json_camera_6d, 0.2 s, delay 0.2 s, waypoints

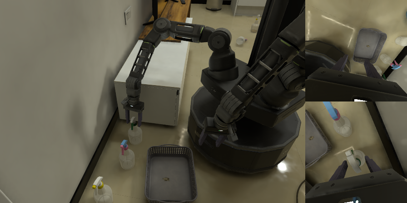R -111 126 1279, -4 86 50, -93 -22 31, 65. L 238 172 905, -11 64 76, -99 -12 -4, 62. Camera 1072, -2 -77 -64
{"right": {"position": [-0.111, 0.126, 1.279], "rotation": [-0.378, 0.455, -0.806, -0.925, -0.222, 0.309], "gripper": 0.065}, "left": {"position": [0.238, 0.172, 0.905], "rotation": [-0.065, 0.757, -0.650, -0.992, -0.119, -0.040], "gripper": 0.062}}

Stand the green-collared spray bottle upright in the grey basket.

{"right": {"position": [-0.112, 0.138, 1.286], "rotation": [-0.376, 0.450, -0.810, -0.925, -0.229, 0.302], "gripper": 0.051}, "left": {"position": [0.238, 0.172, 0.905], "rotation": [-0.070, 0.757, -0.650, -0.992, -0.122, -0.036], "gripper": 0.062}}
